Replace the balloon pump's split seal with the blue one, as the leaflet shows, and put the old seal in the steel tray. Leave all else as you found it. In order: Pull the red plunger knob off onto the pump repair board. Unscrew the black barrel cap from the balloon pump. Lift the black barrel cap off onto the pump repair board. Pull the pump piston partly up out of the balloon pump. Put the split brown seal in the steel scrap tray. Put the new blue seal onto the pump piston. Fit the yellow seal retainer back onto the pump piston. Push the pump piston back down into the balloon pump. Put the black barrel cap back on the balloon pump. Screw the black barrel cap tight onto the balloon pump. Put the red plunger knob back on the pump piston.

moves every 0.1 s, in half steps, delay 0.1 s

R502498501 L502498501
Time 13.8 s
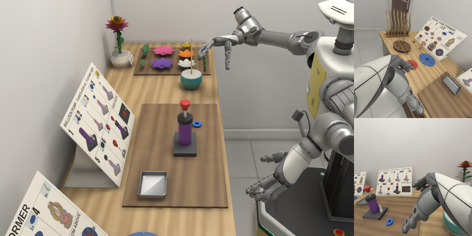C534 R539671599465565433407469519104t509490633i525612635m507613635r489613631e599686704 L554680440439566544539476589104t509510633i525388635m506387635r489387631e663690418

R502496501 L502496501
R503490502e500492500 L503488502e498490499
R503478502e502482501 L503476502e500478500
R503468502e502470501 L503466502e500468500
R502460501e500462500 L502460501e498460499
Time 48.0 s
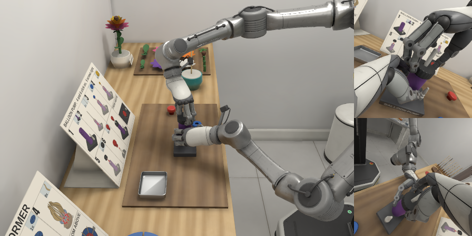C534 R506688525501600500533500406053t513516634i527585636m507586635r489547560e572621581 L505705525469550581594500535038t514478634i525424635m507421635r489422631e593685421

R502498501499596502500t499494500i499507500m500506500r500497507 Lt499466489
R506498499496584502500r500497507e524458574 Lt499466489
R505496496496568502500t500499500i500501500m500501500r500498507e509426534 Lt499466489
R502498497496562502500t500501500i500498500m500499500e498400499 Lt499466489r500505500
R501498498499558502500t500501500m500498500r500500503e497400479 Lt499466489
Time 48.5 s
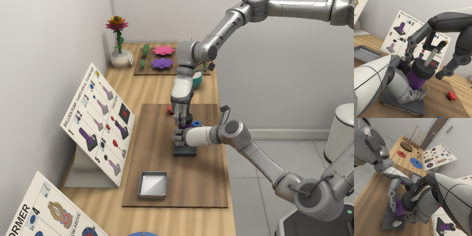C534 R505689525500600501460501408066t512510634i526593636m507592635r489543568e577610601 L505705525469550581594501535038t514478634i525425635m507421635r489422631e593686420

R504498500499552502500 Lt499466489
R506498499497548501500 Lt499466489
R506502499497548501500e504536519 Lt499466489r500506499
R503502499500558500500 Lt499466489
R501500498502578501500 Lt499466489
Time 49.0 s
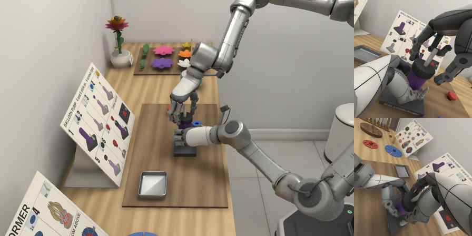C534 R506688525501600500421500438064t512511634i526591636m507591635r489543571e578600602 L505705525469550581594501535038t514477634i525425635m506421635r489422631e593685421

R499498497501596503500e487548475 Lt499466489
R499498497499604502500 Lt499466489
R498500499500606500500e475526430 Lt499466489
R500502500503606499500 Lt499466489
R501498498504606500500e475522401 Lt499466489
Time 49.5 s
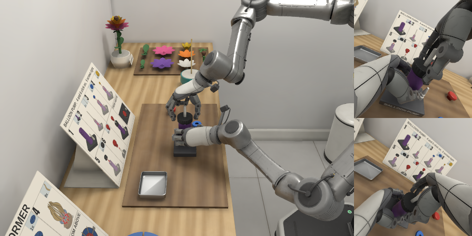C534 R505688525500600498402500521064t512511634i526591636m507591635r489543571e575611594 L505705525469550581594501535038t514478634i525425635m507421635r489422631e593685421

R503500499503606499500 Lt498466489
R503498499504602498500t500503500i500498500m500497500e484524393 Lt498466489
R503500499504594498500t501506500i500494500m500494500 Lt498466489
R504498498504574498500t501509500i500491500m500491500 Lt498466490
R506500499504540498500t500499500i500495500m500495500 Lt498466490
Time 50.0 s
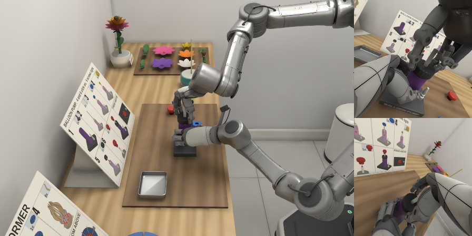C534 R505688525499600499461500592059t512513634i526589636m507588635r489543571e570617570 L505705525469550581594501535038t514478634i525425635m507421635r489422631e593685421

Rt500498500i500495500m500495500 Lt498466489
Rt500509499i499495499m500495499 Lt498466489m500512497
R502500501t502525496i499489498m500489497r500500497 Lt498466489
Rt503537491i498483496m499484494 Lt498466489
Rt503534492m499484495r500500497 Lt498466489
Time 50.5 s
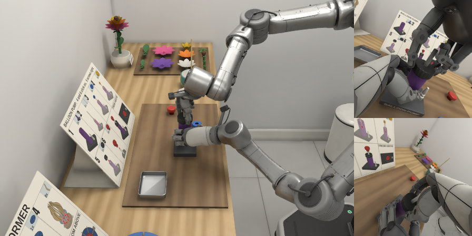C534 R505688525500600501477499597050t513516634i526582635m507582635r489543570e570619564 L505705525469550581594501535038t514478634i525425635m507421635r489422631e593685421

Rt503533492i498483497m499483495r500500497 L503510499t498466489
Rt502530493i498484497m500484496r500500497 Lt498466489
Rt502527494i498486497m500486496r500500497 Lt498466489
Rt501524496i498487498m500487497r500501497 Lt498466489
R502498501500480500500t501522496i499489498m500489497r500501497 Lt498466489
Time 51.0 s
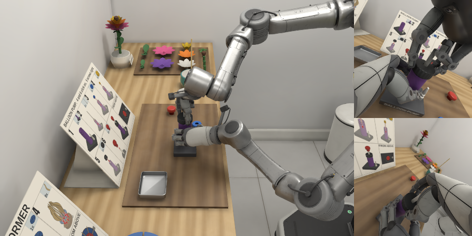C534 R505688525500600501477499597048t513517634i526581635m506582635r489543565e570619564 L505705525469550581594500535038t514478634i525425635m507421635r489422631e593685421

R502498501498452499500t501520496r500501497e500482545 Lt498466489
R502498501497424501500t500519497i499490498m500490497r500501498 Lt498466489
R502498501499404502500t500518497r500501498 Lt498466489
R502498501500396500500t500519497r500501499e514476594 Lt498466489
R503498502498394499500t500521497r500502499 Lt498466489
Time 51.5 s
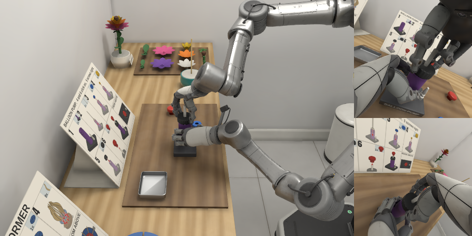C534 R505688524499600501431499573049t513516634i526581635m506582635r489545561e571615578 L505705525469550581594500535038t514478634i525424635m507421635r489422631e593685421

R503498502498394499500t500522496i499490498m500489497e523480590 Lt498466489
R503498502498394499500t500522496i499489498 Lt498466489
R502498504497394501500t500522496e525478570 Lt498466489i499519495
R502498504496396500500t500522496 Lt498466489
R502498504497416498500t500522496 Lt498466489
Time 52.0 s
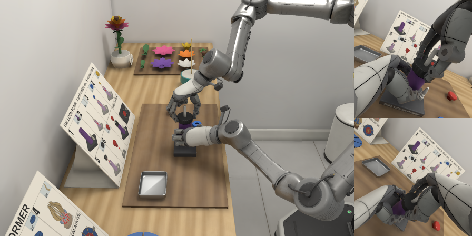C534 R506688524500600501402500482049t513517634i526581635m506582635r489547560e577608600 L505705525469550581594500535038t514478634i525425635m507421635r489422631e593685421

R502498504497440501500t500522496 Lt498466489i497518495
R502500504498454499500t500522496e493450477 Lt498466489
R502500504498456499500t500522496 Lt498466489
R500498504500458500500t500522496i498488498m500488497e488448455 Lt498466489
R497498505500460500500t500522496e492494479 Lt498466489
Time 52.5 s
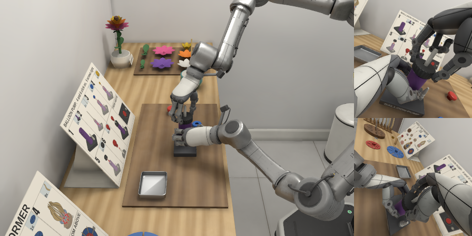C534 R506688524500600500429500429049t513517634i526581635m506582635r489547560e577596599 L505705525469550581593500536038t514478634i526425635m507421635r489422631e593685421

R498498503500458500500t500522496e499556513 Lt498466489
R501498503500456500500t500522496e502592527 Lt498466489
R500498504501456498500t500523496e502594515 Lt498466489m499513496
R500498504501450498500t499522496 Lt498466489
R497498505501428498500t499522496 Lt498466489
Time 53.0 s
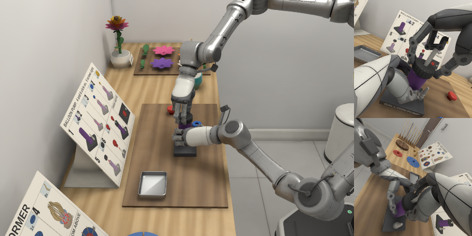C534 R506688524499600500463500407049t513517634i526582635m507582635r489547560e577607600 L505705525469550581593500536038t514477634i526425635m507421635r489422631e593685421

R497498505501410498500t499522496 Lt498466489
R498498503499408497500t499521496 Lt498466489
R501498503499420497500t499515498i499491499m500491498 Lt498466489
R501498503499454497500t500504500i500497500m500497500 Lt498466489
R501498503501484498500t500499500i499500500m500499500 Lt498466489
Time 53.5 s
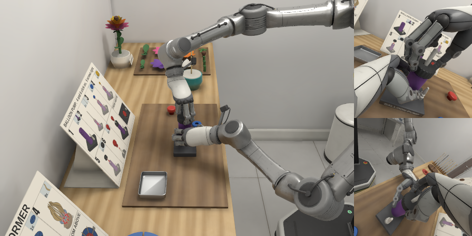C534 R506688525500600499536500407049t513518634i526582635m507583635r489547560e572621581 L505705525469550581593500536038t514477634i526425635m507421635r489422631e593685421

Rt500499500i499500500m500500499 Lt498466489
R502500501502508501500t500499500i499500500m500500499 Lt498466489
R502500501502532501500t500499500i500500499 Lt498466489
R501500503501558498500t499496500i500502500m500503500e516488579 Lt499466489
R502500504500584500500t499494499i500507499m500507500r500498504 Lt499466489
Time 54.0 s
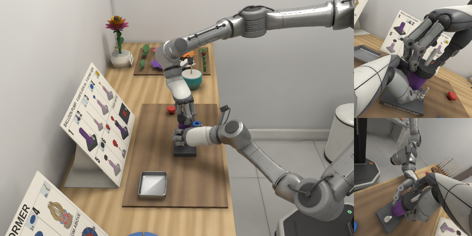C534 R505688525499600500533501406053t513516634i526585636m507585635r489547560e572621581 L505705525469550581594500535038t514477634i526425635m507421635r489422631e593685421

R503498502499596502500t499495500i499507500m500507500r500499505 Lt499466489
R506498502496584500500t500498500i499505500m500504500r500499506e523448569 Lt499466489
R504498498496570500500i499501500r500499506 Lt499466489
R502498497497564501500i500499500m500499500r500499505e502424504 Lt499466489
R502498497499558502500r500498504e499414483 Lt499466489
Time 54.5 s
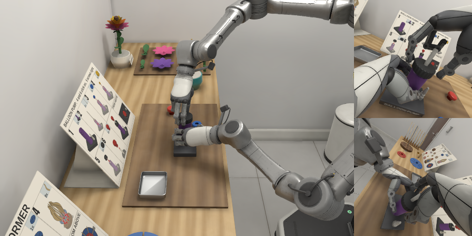C534 R505688525500600501460501408065t512511634i525592635m507592635r489545567e577608601 L505705525469550581593500536038t514477634i526425635m507421635r489422631e593685421

R503498499499552502500 Lt499466489
R506500499497548501500e502492504 Lt499466489
R504502500497548501500r500500501 Lt499466489
R503502499500554500500 Lt499466489
R500502500500576500500 Lt499466489i498519494
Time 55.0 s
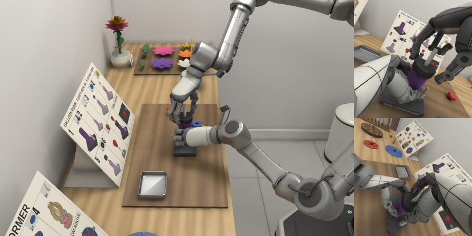C534 R506688525500600500422501438064t512511634i526591635m507591635r489543571e578598601 L505705525469550581593500535038t514477634i526425635m507421635r489422631e593685421

R499500497499596502500e488552481 Lt499466489
R499498497501604503500 Lt499466489
R500498500502606501500e472524428 Lt499466490m499512497
R500500500503606499500 Lt499466490
R501500498503606499500e473520400 Lt499466490
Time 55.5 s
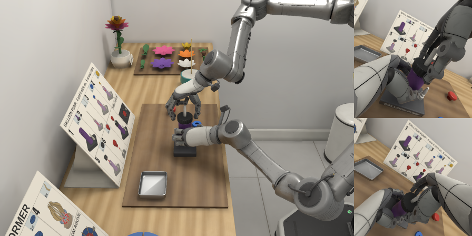C534 R505688525500600499402500519064t512511634i526591635m507591635r489544571e575610595 L505705525469550581593500536038t514477634i526425635m507421635r489422631e593685421

R503502499503606499500 Lt499466489
R503500499503604499500t500503500i500497500m500498500 Lt499466489
R503500499504594498500t501506500i500494500m500494500e492528400 Lt499466489
R504500500504576498500t501509500i500491500m500491500 Lt499466489
R506500499504544498500t500499500i500495500m500495500 Lt499466489
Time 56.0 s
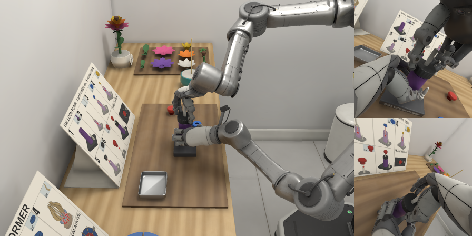C534 R505688525499600499459501591060t512513634i526588635m507589635r489544571e570616571 L505706525469550581593500536038t514478634i526425635m507421635r489422631e593685421

R504500500t500499500i500495500m500495500 Lt499466489
R503500502501502498500t500502500i500499500m500498500 Lt499466489
R503500502500492500500t501518498i499493499m499492498r500500498 Lt499466489
R503500499500468500500t503531494i498487498m499486496r500500497 Lt499466489
R502500501500442500500t503536491i498483497m499483495r500500497e502484553 Lt499466489
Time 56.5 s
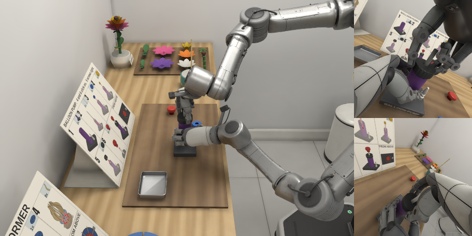C534 R505688525499600500475499597052t513515634i526582635m507583635r489544571e570618565 L505705525469550581593500535038t514478634i526425635m507421635r489422631e593685421

R502498501498416499500t502533492r500500497 Lt499466489
R501498503498400499500t502533492i499482496m500482495r500500497e511470592 Lt499466489i497519494
R502498504498396499500t502530493i499484497m500484496r500500497 Lt499466489
R503498502498394499500t501528494i499486497m500486496r500500497 Lt499466489
R503498502498394499500t501525495i499489498m500488497r500501497e524482586 Lt499466489
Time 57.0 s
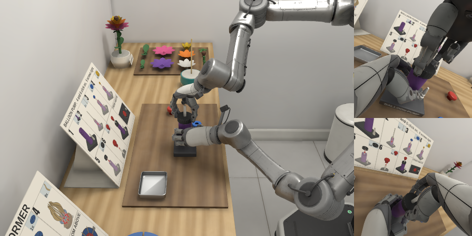C534 R505688524500600501414500552049t513517634i526581635m506582635r489544566e572611585 L505705525469550581593500535038t514478634i526425635m507421635r489422631e593685421

R503500502497394501500t500521496i499490498m500489497r500501497 Lt499466489
R503500502497394501500t500519497m500490498r500501497e524478563 Lt499466489
R502498504498402499500t500518497i499491499 Lt499466489
R501498503497426498500t500519497i499490499r500501498 Lt499466489
R501500503497446498500t500520497i499489499m500489497 Lt499466489
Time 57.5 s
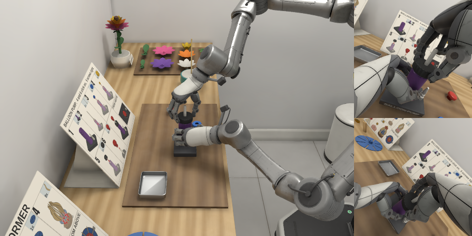C534 R506688524500600501409500458049t513517634i526582635m507583636r489545562e578604602 L505705525469550581593500536038t514478634i526425635m507421635r489422631e593686420

R501500503498454499500t500520497i499489498r500502499e493442470 Lt499466489
R501500503498458499500t500520497 Lt499466489
R498498503500460500500t500519497e491456459 Lt499466489
R498498503502458501500t500520496 Lt499466489
R501500503502456501500t500520496e499574523 Lt500466489r501507498
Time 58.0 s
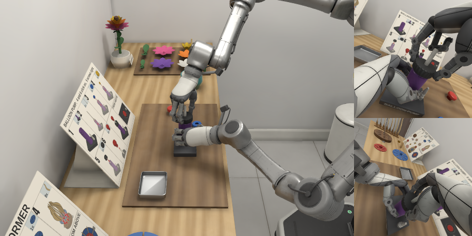C534 R506688524500600500437500423049t513517634i526582635m507582635r489547560e577592596 L505705525469550581594500535038t514478634i526425635m507421635r489422631e593685421

R501498503501456498500t500521496e502604530 Lt500466489
R500498504499456497500t500522496 Lt500466489
R500498504498466499500t500523496i498488498m500488497e500568500 Lt500466489r500505499
R501498503t500523496 Lt500466489
R501498503501496498500t500523496 Lt500466489
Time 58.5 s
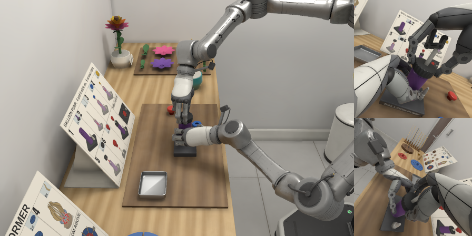C534 R506688524500600500471499404049t513517634i526582635m507582635r489547560e577610601 L505706525469550581594500535038t514478634i526425635m507421635r490422631e593685421

Rt500523496m499488497 Lt500466489
Rt500522496 Lt500466489
R500498504500478500500t500522496 Lt500466489
R497498505502438501500t499522496 Lt500466489
R498498503500414500500t499522496 Lt500466489i497519494
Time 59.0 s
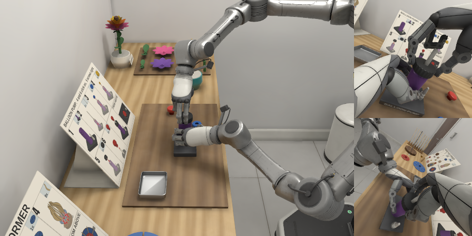C534 R506688525500600500479500402049t513517634i526582635m507583635r489547560e577613599 L505706525469550581593500535038t514477634i526425635m507421635r490422631e593685421

R498500503501410498500t499521496 Lt500466489
R499498502501428498500t499512498i499493499m500493498 Lt500466489
R502498501501466498500t500501500i500499500m500499500 Lt500466489
Rt500499500i500501500m500501500 Lt500466489
Rt500499500 Lt500466489
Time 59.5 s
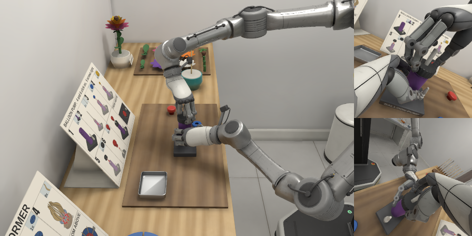C534 R506687525500600499541499409050t513517634i526583635m507584635r489547560e571621578 L505705525469550581594500535038t514477634i525425635m507421635r490422631e593685421

R501500503501512498500t500499500e503494507 Lt500466489
R502500501500538500500t500499500i499500500m500500499 Lt500466489
R502498501502566501500t499496500i500504500m500504500 Lt500466489
R502498504502590501500t499494500i499507500m500507500r500498505e524468600 Lt500466489
R503498502497592501500t499496500i499507500r500497507 Lt500466489
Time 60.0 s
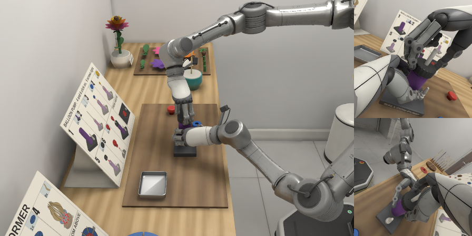C534 R505688525500600501516501401055t513515634i526586635m507586635r489547560e573619588 L505706525469550581594500535038t514477634i525425635m507421635r490422631e593686421

R506496499494578501500i500503500m500502500r500497507 Lt500466489
R505498496496566502500r500499506e508430521 Lt500466489
R502498497499562502500i500499500 Lt500466489
R501496498499556502500i500499500r500500503e496420476 Lt500466489
R503498499497550501500 Lt500466489
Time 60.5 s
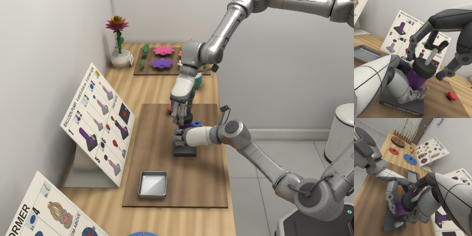C534 R505688525500600501447501415065t512511634i526592635m507591636r489544570e577601600 L505706525469550581594500535038t514477634i525425635m507421635r490422631e593686420

R506500499497546501500 Lt500466489
R504502500499546502500e503538518 Lt500466489
R503500499500558500500 Lt500466489
R501498498500580500500 Lt500466489
R499500497499598502500 Lt500466489
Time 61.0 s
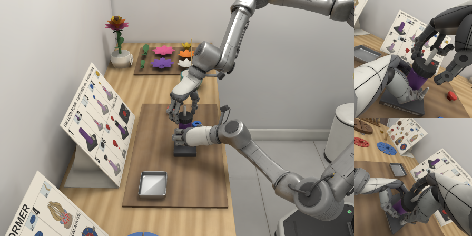C534 R506688525501600500414501449064t512511634i526591635m507591636r489544571e578601602 L505705525469550581594500535038t514477634i525425635m507421635r490422631e593685421

R499500497501604503500e481536448 Lt500466489
R500500500502606501500 Lt500466489
R501498498503606499500e470518408 Lt500466489
R501500498503606499500 Lt500466489
R501500498503604499500e477524393 Lt500466489r499505499
